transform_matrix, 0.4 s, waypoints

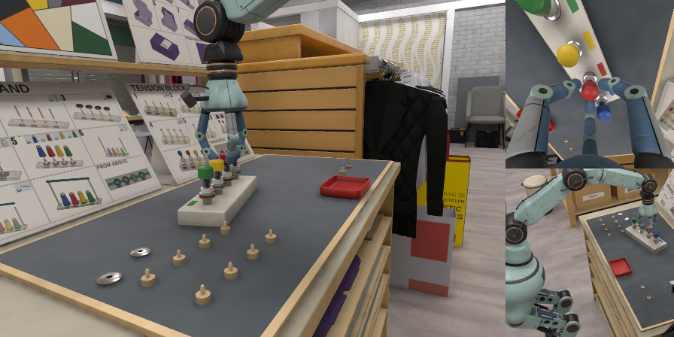R 612 -66 104, 0 0 -100, 76 -65 0, 31, tips 0 -23 147, 20 12 147, -20 12 146. Base. Camera 228 502 221, 48 -85 -21, -87 -49 -4
matrix: 0.645 0.764 0.005 0.612 0.764 -0.645 0.001 -0.066 0.004 0.003 -1.000 0.104; gripper: 0.031; thumb: 0.000 -0.023 0.147; index: 0.020 0.012 0.147; middle: -0.020 0.012 0.146
base: 0.000 0.000 0.000

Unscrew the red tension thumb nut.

matrix: 0.998 -0.065 -0.001 0.612 -0.065 -0.998 0.004 -0.065 -0.001 -0.004 -1.000 0.104; gripper: 0.008; thumb: 0.000 -0.016 0.147; index: 0.014 0.009 0.146; middle: -0.016 0.009 0.146
